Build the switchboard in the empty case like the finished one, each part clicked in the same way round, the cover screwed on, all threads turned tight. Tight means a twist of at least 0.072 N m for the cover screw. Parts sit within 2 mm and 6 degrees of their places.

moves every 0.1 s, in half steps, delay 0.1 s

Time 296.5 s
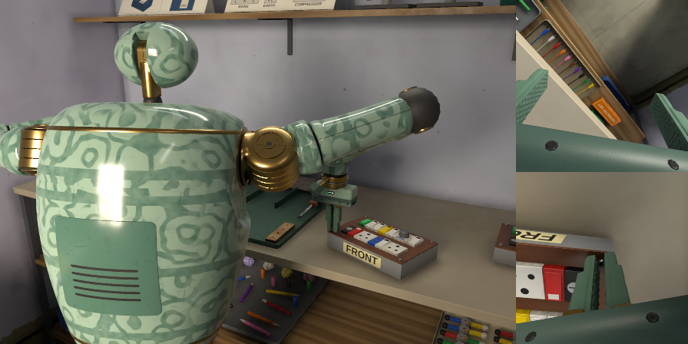C518 R550635534500600500429500570008e580541481 L376619572500600500402500481110e322570525

R501500498500614500500
R501500498500616500500e491478509
R501500498501616498500
R501500498501598498500e488478514
R501500498500580500500
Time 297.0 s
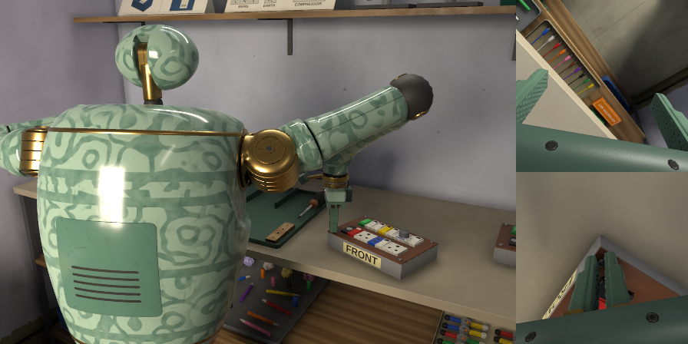C518 R550635534500600500524500597008e577535484 L376619572500600500402500481110e322570526

R501500498500546500500
hold
hold
hold
R501500498500468500510
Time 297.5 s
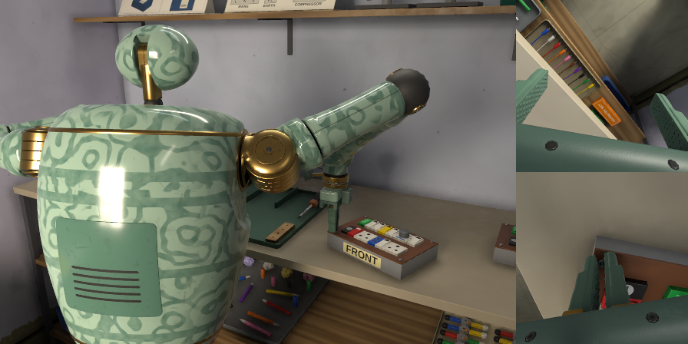C518 R550635534500600500543500590008e576534485 L376619572500600500402500481110e322571526

R501500498500436500505e509518491
R501498498500412500500
R500498500500396500500e512524486
R500498500500388500500
R500500500500390500500e511524488
